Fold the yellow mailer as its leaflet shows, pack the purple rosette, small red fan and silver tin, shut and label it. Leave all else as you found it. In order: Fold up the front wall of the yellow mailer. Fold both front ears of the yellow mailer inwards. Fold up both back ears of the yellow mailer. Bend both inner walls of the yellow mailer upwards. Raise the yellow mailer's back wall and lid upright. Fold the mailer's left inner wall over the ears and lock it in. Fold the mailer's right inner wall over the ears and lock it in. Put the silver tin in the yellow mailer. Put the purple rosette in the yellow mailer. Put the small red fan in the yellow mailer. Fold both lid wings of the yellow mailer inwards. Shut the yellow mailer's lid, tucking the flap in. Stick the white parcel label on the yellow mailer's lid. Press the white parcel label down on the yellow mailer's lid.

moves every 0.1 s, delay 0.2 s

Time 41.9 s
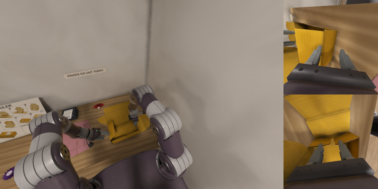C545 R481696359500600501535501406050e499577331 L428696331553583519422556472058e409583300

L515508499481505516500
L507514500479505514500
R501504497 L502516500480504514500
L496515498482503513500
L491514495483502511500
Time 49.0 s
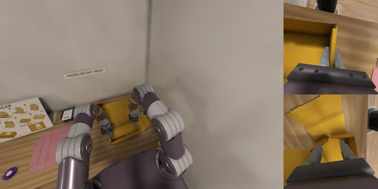C545 R484688356499600501513501401058e502569326 L431710329515591462406501465014e429596319

R509488501499544500500 L499502498
R509489502499543500500 L494502506
R511490502500543500500 L490502514
R515490504500543500500 L492502511
R521491507499541501500
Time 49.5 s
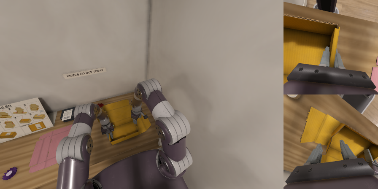C545 R488681357500600500444500417058e505565325 L430710330514591461406500466013e428597319

R535494512499531501500
R549498516500518501500
R556501519500507501500
R557505519499502501500
R549519516499500502500
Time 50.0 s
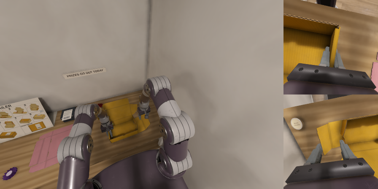C545 R507678363498600500406498467058e519562328 L428710333514591461406500467013e428599320

R535534512499499503500
R518549506499499503500
R505554501499499503500
R500537498500499502500
hold
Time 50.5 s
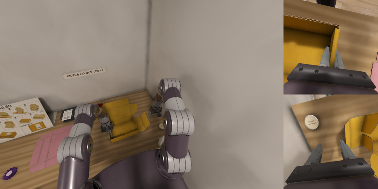C545 R525694370492600496406491468058e531578339 L428710333514591462406500466013e427599319

R499501499 L498502498
hold
R497502499500499501500
R486513496499500505500 L498503498
R474523492497500508500
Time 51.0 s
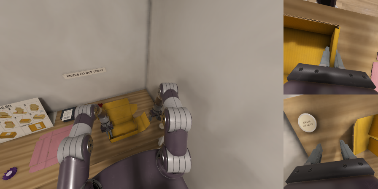C545 R525700370490599496406490468058e531581341 L428710334514591462406500466013e427599319

R469520491497500509500 L498503498
R468511489496500511500 L498503498
R470500488494500519500
R473490489491500526500
R475482488491500527500
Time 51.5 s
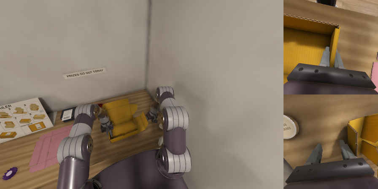C545 R511708365474596490409472469058e529591342 L428710334514592462406500466013e427599320

R473481484492500523500
R471483481494500518500
R471485479496499514500
R470487478499499504500
R468488476502500493500
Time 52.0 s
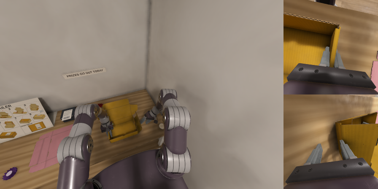C545 R499700359440578479426437475058e533593342 L428711334512592463405500468013e428599319

R467491475506499483500
R468495474507499477500
R476503480502496474500
R488508490496495475500
R495511497494495477500
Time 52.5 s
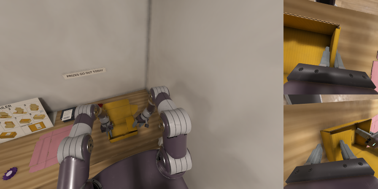C545 R483696348455588484417452472058e516581333 L428711334513592463405500468013e427599320

R499511500494496478500
R503512501494498480500
R507513501494499482500
R512510501493499485500
R514507502492500488500
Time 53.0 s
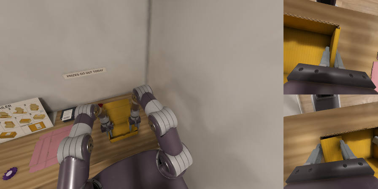C545 R481702346499596471406490467058e496585337 L428711334513592463406500467013e428599320

R511505500489500491500
R505503498487500494500
R502501498491500497500
hold
hold
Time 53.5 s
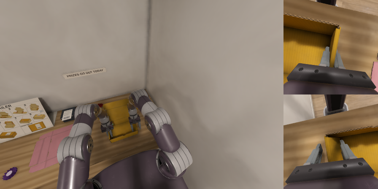C545 R486704346516588455406500467058e494595341 L428711334513592463406500467013e428599319

hold
R500502499500500500460
R500505499500500500460
R501507499500500499461
R501507499
